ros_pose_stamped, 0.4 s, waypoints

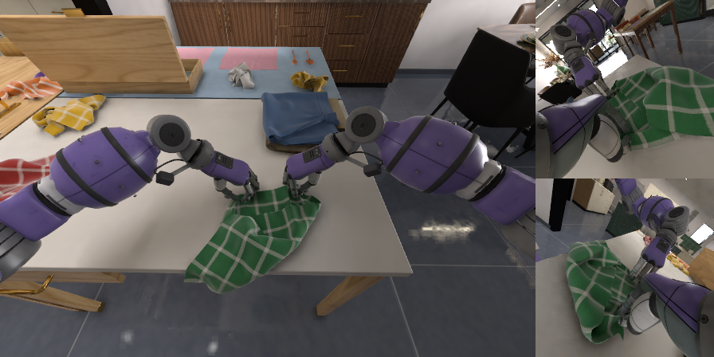R 495 -77 819, 0 5 -100, -4 100 5, 0, tips 14 42 123, 21 52 126, 2 49 125, -12 47 121. L 482 76 813, 0 -2 -100, -3 100 -2, 9, tips 17 -42 118, 20 -62 123, 4 -70 124, -13 -73 122. Base. Head 0 50. Camera 180 0 1247, 64 0 -77, 0 -100 0
right_pose: {position: {x: 0.4946, y: -0.0770, z: 0.8191}, orientation: {x: -0.018, y: 0.999, z: 0.027, w: 0.002}}
right_gripper: {position: 0.0000}
right_thumb: {thumb_x: 0.0142, thumb_y: 0.0417, thumb_z: 0.1231}
right_index: {index_x: 0.0214, index_y: 0.0520, index_z: 0.1262}
right_middle: {middle_x: 0.0025, middle_y: 0.0486, middle_z: 0.1246}
right_ring: {ring_x: -0.0124, ring_y: 0.0466, ring_z: 0.1212}
left_pose: {position: {x: 0.4822, y: 0.0761, z: 0.8131}, orientation: {x: 0.013, y: -1.000, z: 0.011, w: 0.001}}
left_gripper: {position: 0.0092}
left_thumb: {thumb_x: 0.0168, thumb_y: -0.0417, thumb_z: 0.1183}
left_index: {index_x: 0.0203, index_y: -0.0621, index_z: 0.1229}
left_middle: {middle_x: 0.0042, middle_y: -0.0697, middle_z: 0.1235}
left_ring: {ring_x: -0.0127, ring_y: -0.0726, ring_z: 0.1219}
base: {forward: 0.0000, left: 0.0000, turn_left: 0.000}
head: {pan: -0.002, tilt: 0.872}

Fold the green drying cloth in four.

right_pose: {position: {x: 0.4944, y: -0.0689, z: 0.8192}, orientation: {x: -0.018, y: 0.999, z: 0.027, w: 0.002}}
right_thumb: {thumb_x: 0.0201, thumb_y: 0.0749, thumb_z: 0.1048}
right_index: {index_x: 0.0185, index_y: 0.0262, index_z: 0.1132}
right_middle: {middle_x: 0.0048, middle_y: 0.0391, middle_z: 0.1194}
left_pose: {position: {x: 0.4823, y: 0.0811, z: 0.8129}, orientation: {x: 0.013, y: -1.000, z: 0.013, w: 0.001}}
left_gripper: {position: 0.0030}
left_thumb: {thumb_x: 0.0161, thumb_y: -0.0403, thumb_z: 0.1210}
left_index: {index_x: 0.0201, index_y: -0.0595, index_z: 0.1238}
left_middle: {middle_x: 0.0044, middle_y: -0.0636, middle_z: 0.1239}
left_ring: {ring_x: -0.0127, ring_y: -0.0649, ring_z: 0.1219}
base: {forward: 0.0000, left: -0.0002, turn_left: 0.000}
head: {pan: 0.000, tilt: 0.869}
